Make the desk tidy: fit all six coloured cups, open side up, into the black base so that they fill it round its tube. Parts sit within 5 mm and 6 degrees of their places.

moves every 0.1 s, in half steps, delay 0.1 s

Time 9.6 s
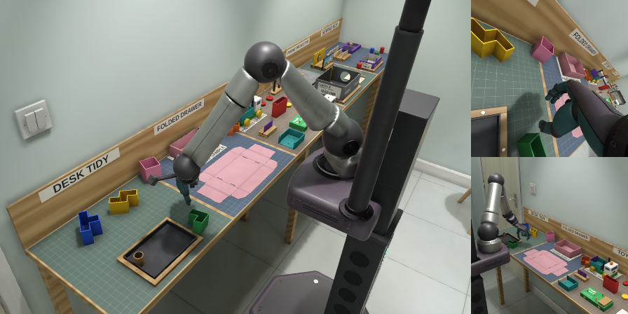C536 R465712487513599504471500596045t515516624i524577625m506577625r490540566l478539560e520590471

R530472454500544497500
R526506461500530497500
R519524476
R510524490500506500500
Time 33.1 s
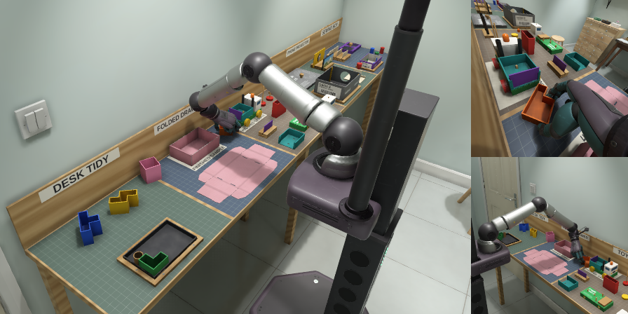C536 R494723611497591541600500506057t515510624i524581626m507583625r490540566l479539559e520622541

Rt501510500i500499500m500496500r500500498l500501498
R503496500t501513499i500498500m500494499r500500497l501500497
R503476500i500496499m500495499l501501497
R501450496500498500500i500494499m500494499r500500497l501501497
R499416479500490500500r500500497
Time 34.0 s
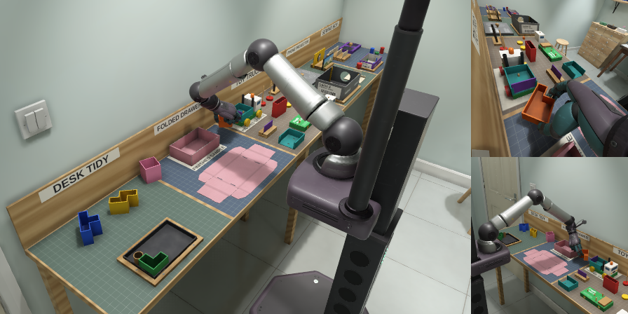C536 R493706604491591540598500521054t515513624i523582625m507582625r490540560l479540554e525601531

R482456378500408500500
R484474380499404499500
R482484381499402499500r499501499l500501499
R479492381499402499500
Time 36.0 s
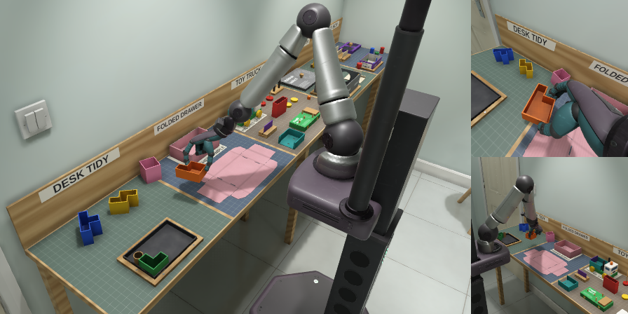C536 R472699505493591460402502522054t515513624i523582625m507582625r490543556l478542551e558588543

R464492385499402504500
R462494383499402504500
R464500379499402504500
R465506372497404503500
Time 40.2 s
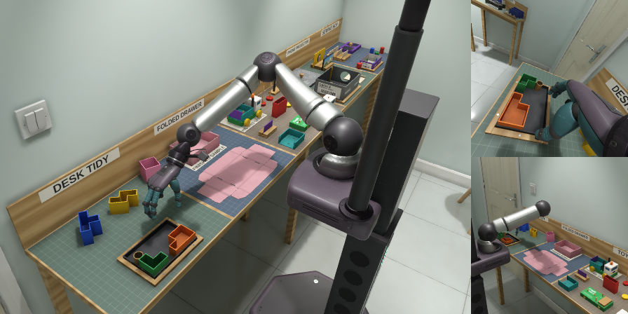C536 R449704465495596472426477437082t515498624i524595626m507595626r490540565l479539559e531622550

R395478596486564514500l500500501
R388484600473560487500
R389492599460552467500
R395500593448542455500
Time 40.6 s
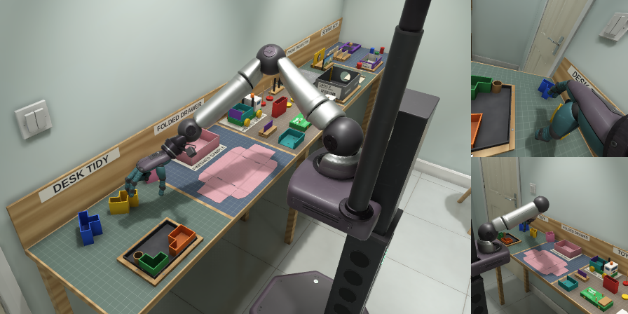C536 R431701480485592464409473468082t515498624i524595626m507595626r490540566l479539560e530620549

R405508586446534455500
R422522572457522467500e473606507
R444534554472514480500e475592500
R467536532e480570497
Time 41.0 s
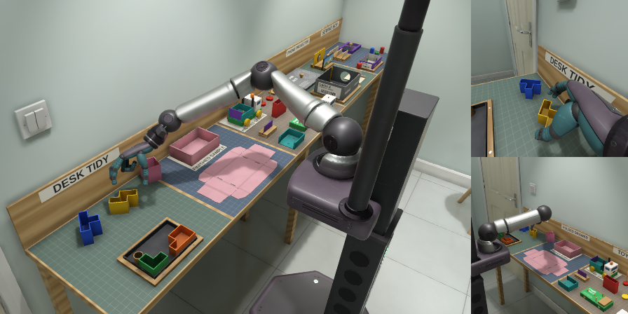C536 R418704492497582443402487488082t515498624i524595626m507595626r490540566l479539560e526637551

R484530515
R496518507
hold
hold
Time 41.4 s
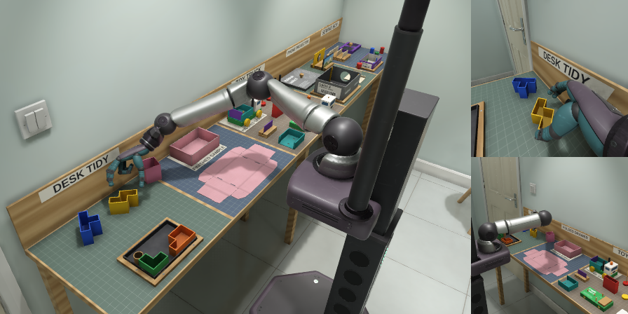C536 R415708494497581441401489489082t515498624i524595626m507595626r490540566l479539560e525642551

R503500500
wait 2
R503518500t500502500i500499500m500499500
R504536501t500507501i500497501m499497500r500500498l500500499
R504556501t500501500i500499500m500499500r500500499l501500500
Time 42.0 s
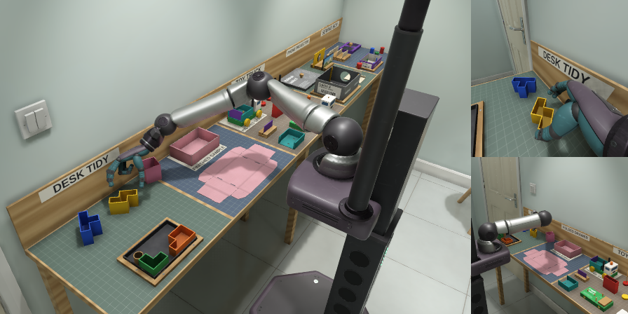C536 R415709494497581441401488489080t515499625i524595626m507594626r490540566l479539560e525644551

R503562500t500505500i500498500m500497500r500500499l500500499
R504556499t500499500i500502500m500499500r500500501l500500501
R503544500t500504500i500499500m500496500r500500499l500500499
R503526500t500500499i500500499m500499500r500500501l500500501
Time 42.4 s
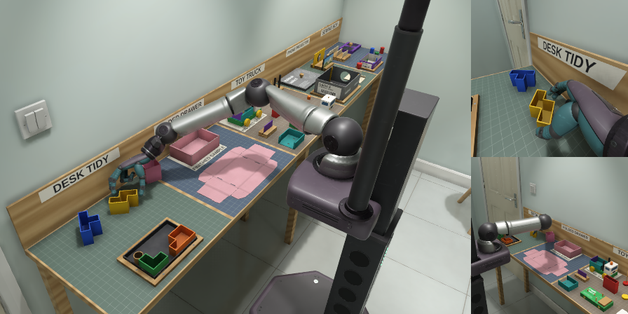C536 R416719494497581441401489489075t515503625i524594626m506592626r490540565l478539559e524651551

R503512500t500505500i500497500m500498500r500500499l500500499
Rt500498500i500499500m500501500r500500501l500500501
R503500500
hold
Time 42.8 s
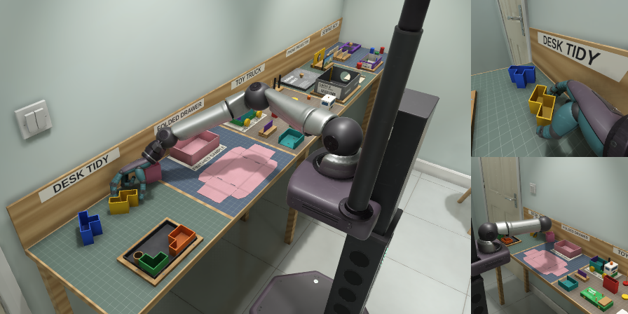C536 R416721494497581441401488489073t515503625i524592626m506591626r490540566l478539560e524652550

hold
Rt500503500i500496500m500495500
hold
Rt500503500i500496500m500495500
Rt500503500i500496500m500495500
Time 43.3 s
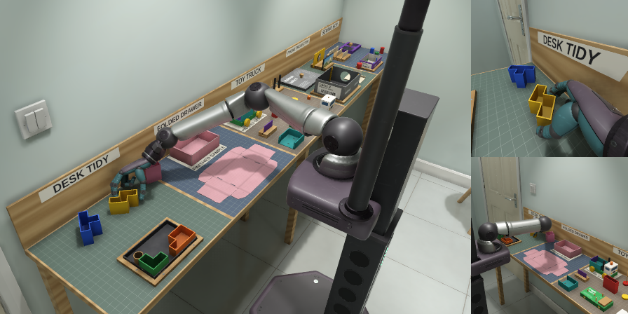C536 R416722494497581441401488489066t515506625i523588626m506586626r490540566l478539560e524652550

Rt500503500i500496500m500495500
Rt500503500i500496500m500495500
Rt500503500i500496500m500495500
Rt500503500i500496500m500495500
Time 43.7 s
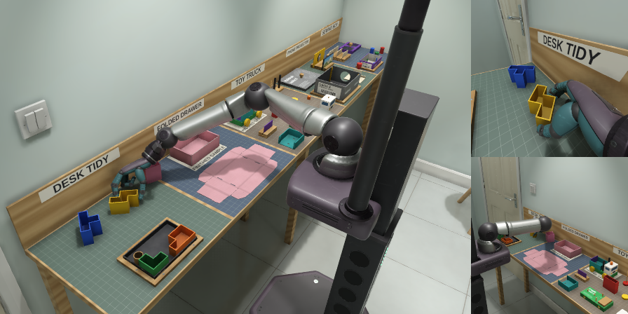C536 R416721494497581441401488489058t515508625i523583626m506581626r490540566l478539560e524652550

Rt500499500i500495500m500500499
Ri500495500
Ri500500499m500499500
Rt500506500i500499500m500496500r500500499l501500499
Rt500511500i500498500m500494500r500500497l501500497
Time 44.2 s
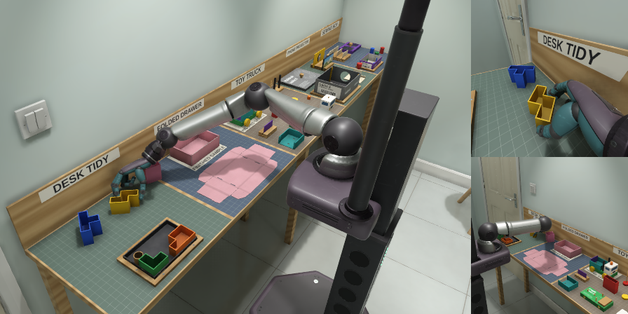C536 R416721494497581441401488489058t515507625i524580625m506580625r490540566l478539560e524652550

Rt500512499i500496500m500495499
R503494500i500495499m500494498r500500497l501500497
R504476499i500494499r500500497l501501497
R509452492500504500500
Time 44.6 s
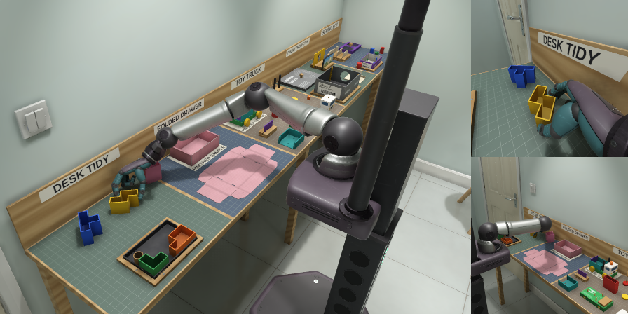C536 R416721494497581441401489489054t515509624i524579625m507578625r490540562l479539556e524651551

R525428468500514500500t501511500i499496500r500500497l500500498
R546416439500526500500m500495500r500500497l500500498
R571422406500538500500
R590436385500548500500
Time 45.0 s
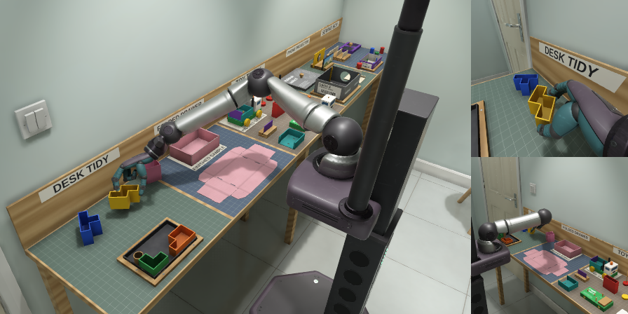C536 R419710488492581442401488498054t515509625i523579625m507578625r490540559l479540553e525639551

R601454374500556500500r500501498l500501499
R605466373500560500500
R604470374501562501500e478344268
R602474376501562501500r499501499l500501499e489390276
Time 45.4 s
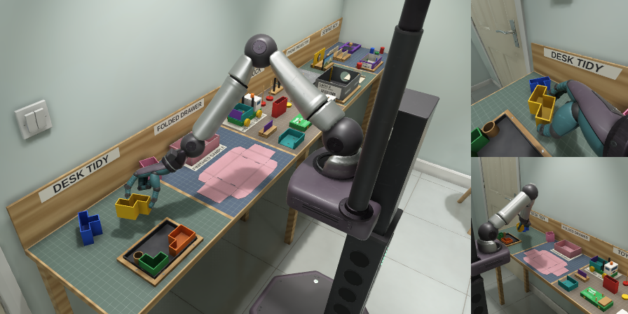C536 R436703464474581447406489531054t515509625i523579625m507579626r490541557l479541552e520597519

R602484376503560500500
R601496377503554500500
R589514394504540499500m499494498r500502499
R569530416
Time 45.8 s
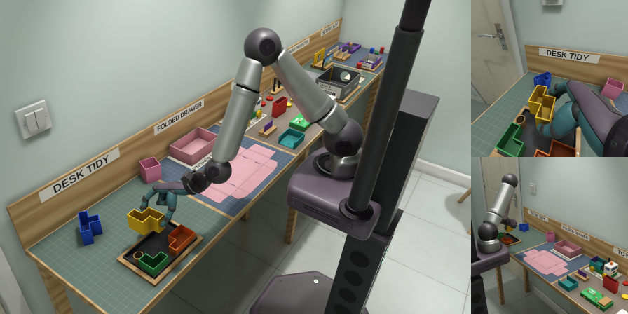C536 R450701445458580458419488558054t515509625i523579625m506578625r490542556l478541551e519589489

R545538448501512499500
R523534472
R511522489
hold
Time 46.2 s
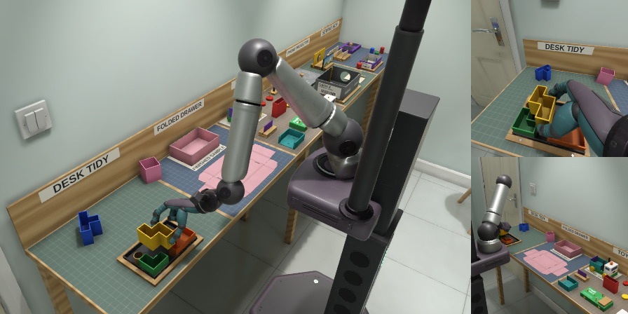C536 R455706439456581461422488562054t515509625i523579625m506578625r490543556l478541551e516592483

hold
hold
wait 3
R501500501499494501500
R503500503496488504500
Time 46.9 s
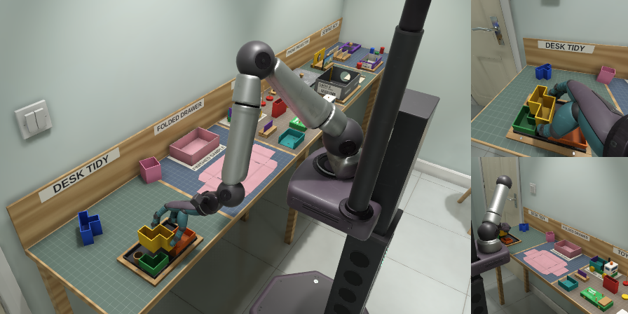C536 R456707438457581461422489562054t515509625i523579625m506578625r490543556l478541551e515593482

R501504501
R500508497
R501514496t499510499m501495499
R500516497
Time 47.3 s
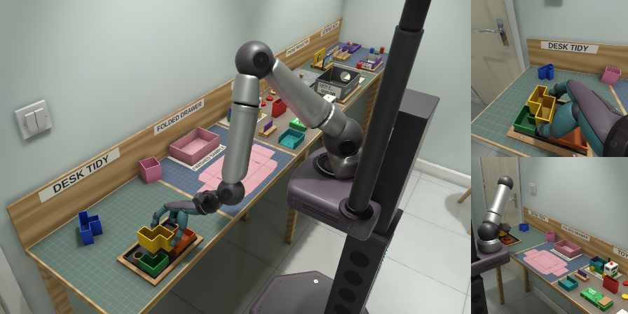C536 R455708438457580457420488558054t515509625i523579625m506578625r490543556l478541551e514595484

R500514497
R499508499
R500510497
R501514499
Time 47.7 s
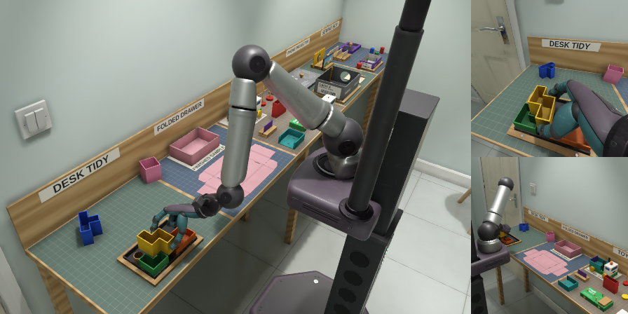C536 R455711437457580457419488558054t514509624i523579625m507578625r490543556l478541551e512597484

R503520500
R501524501
R503526500t501511499
R503528500
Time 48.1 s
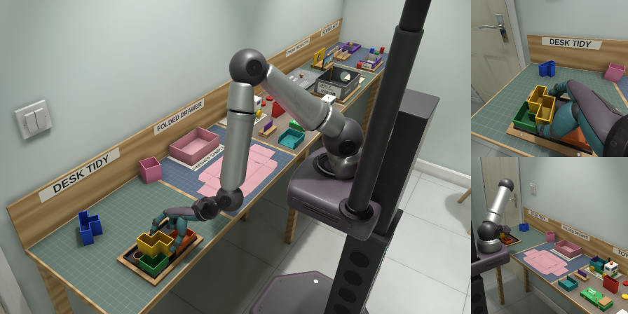C536 R455714437457580457419488558054t514509624i523579625m507578625r490543556l478541551e510600483

R506530497
R506532494
R506526494
R506518497
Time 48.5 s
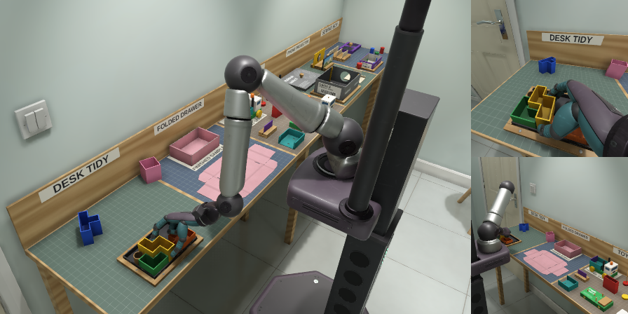C536 R455719437457580457419488558054t515509624i523579625m507578625r490543556l478541551e507605482

hold
hold
hold
hold
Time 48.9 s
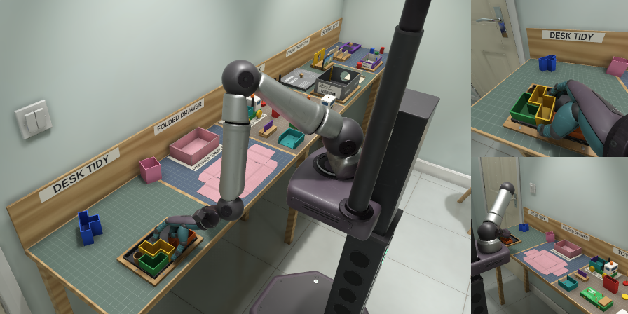C536 R455721437457579457420488558054t515509624i523579625m507578625r490543556l478541551e506606482

R504498499t501508500i500497500m499496500
R506496497t500503500i500499500m500498500
Rt500499500i500501500m500501500
R506492497t500497500i500503500m501503500
R506480497t500495500i500505500m500505500
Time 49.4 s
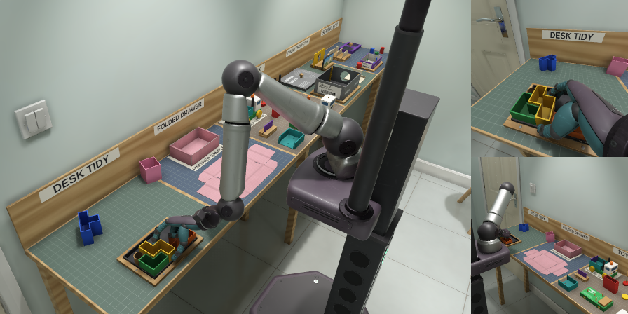C536 R456721436457580457420488558057t515508624i523581626m506580625r490543556l478541551e506606482

R504462499t500489500i500514500m500514500r500498504l500499502
R499436501501500501500t500494500i500511500m500512500l500498505
R489416505506496503500m500507500r500498507l500499504
R457408511521484507500i500501500r500500504
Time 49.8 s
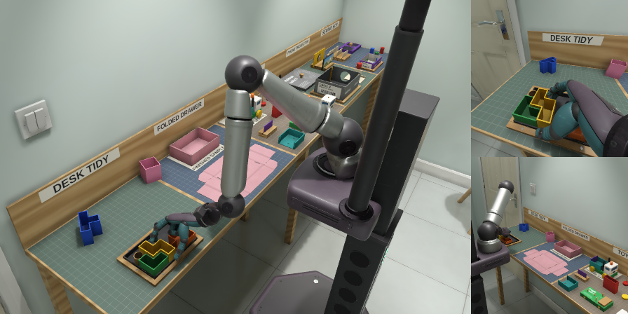C536 R456714436457580457419488558078t515500624i523593626m507593625r490541559l478540554e511598482

R422412517538470513500r500500504l501500502
R385428522551456518500i500499500r500500502
R362448527553444518500r500500502l500500502
R350466532549434508500r500500502l500500502
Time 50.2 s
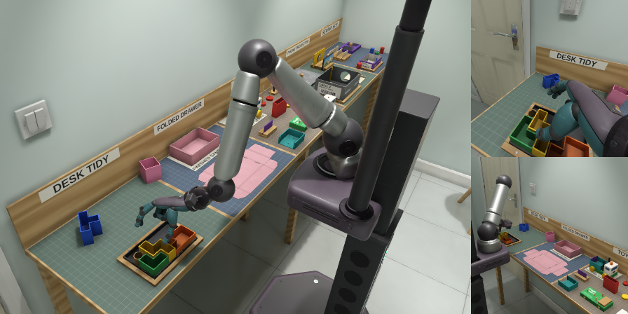C536 R443702439458584466412472539078t515500624i523593626m507593625r490541564l479540557e516591483

R344480534544428496500
R348488536537428481500r500499501
R357496539533430468500l501500501
R376500536529440464500
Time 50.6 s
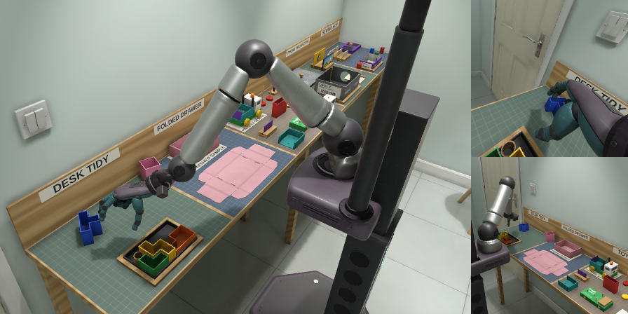C536 R421699442470591472405469501077t515500624i523592626m507593625r490541566l478540559e513595488

R395504532526450464500l500499501
R410506525523458466500
R425518520517468475500
R436532517512480483500
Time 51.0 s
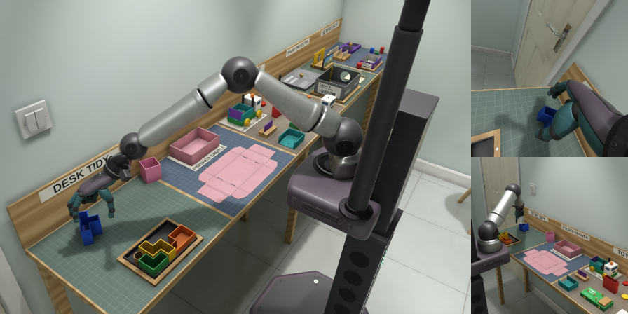C536 R401700448499599483406493466077t515500624i523592626m507593625r490540566l478539560e502615490

R456536515507490490500
R477532508
R493520504
hold
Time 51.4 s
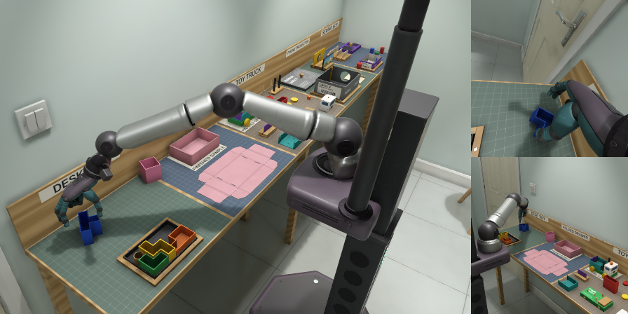C536 R394706450506599488409500459077t515500624i523592626m507593625r490540566l478539560e497627488

hold
R503500500499500501500
R503498500
hold
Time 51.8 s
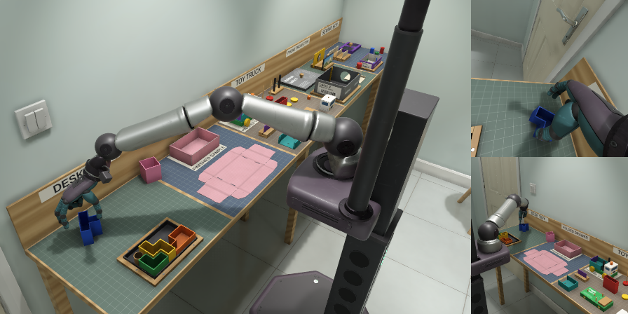C536 R394707450506599487409500459077t515500624i523592626m507593625r490540566l478539560e497628488

Rt500505500i500498500m500497500
R504508501t500513500i500490500m500488500
R504522501t500513500i500489500
R504538501t500512500i500490500m500488500
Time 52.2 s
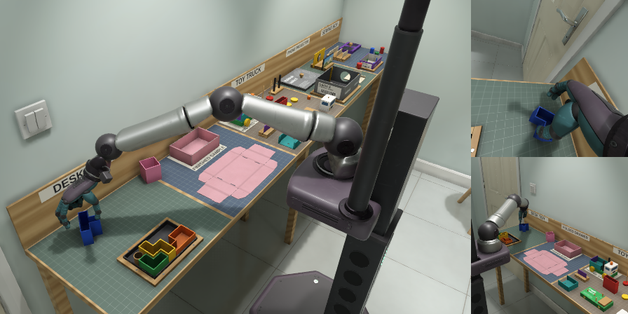C536 R394708450506599487409500459058t515511624i523584626m507583626r490540566l478539560e497628488

R503546500t500504500i500496500m500495500
R503544500t500503500i500495500m500495500
R503536500t500503500i500496500
Ri500498500l501500499
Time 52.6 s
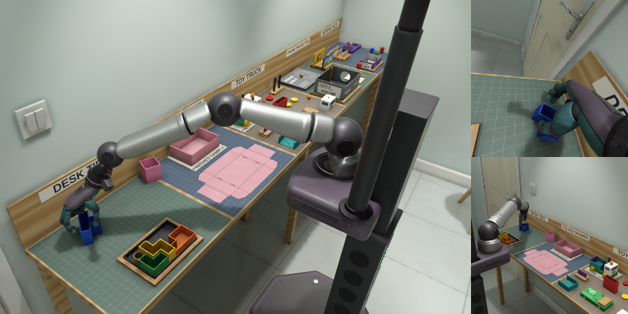C536 R394715450506599487409500459046t515516624i523577626m507576626r490540566l478539560e496633488

R504512499t500501500i500498500l501500500
R503502500
hold
hold
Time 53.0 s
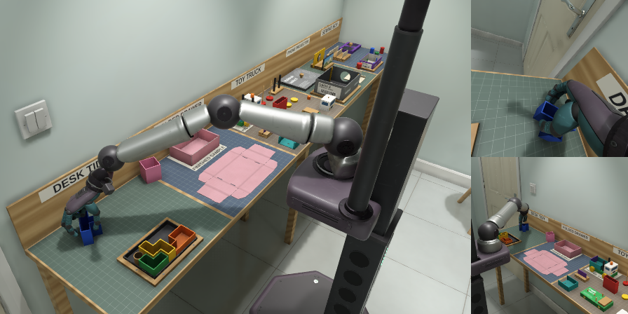C536 R394717450506599487409500459043t515517624i523576626m507576626r490540566l479539560e496634488

hold
Rt500504500i500494500m500495500
hold
Rt500504500i500494500m500494500
Rt500504500i500493500m500494500
Rt500504500i500493500m500494500
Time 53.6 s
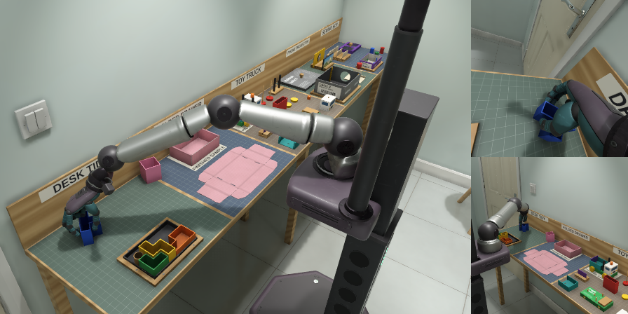C536 R394717450506599487409500459033t515521624i523569626m507570626r490540566l479539560e496634488

Rt500504500i500493500m500494500
Rt500501500i500498500m500494500
Ri500497499m500499500
Rt500506499i500496499m500498499l500500499
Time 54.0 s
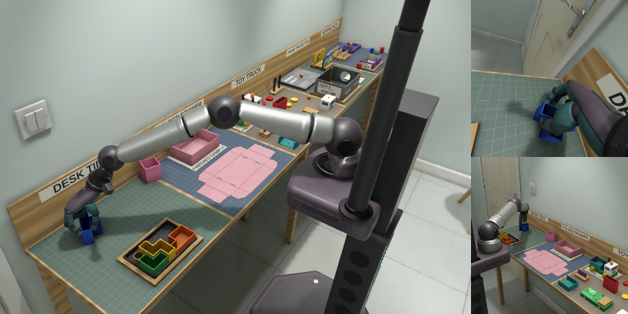C536 R394717450506599487409500459026t515522625i524564626m507564626r490540566l479539560e496634488

Rt501511498i500494498m499497498r500500497l500500498
R506490500t501512497i499494498m499496498l501500497
R507468502500506500500t501512497i499493498m500495498r500500497
R513446502500518500500m500495498r500500497l501500497
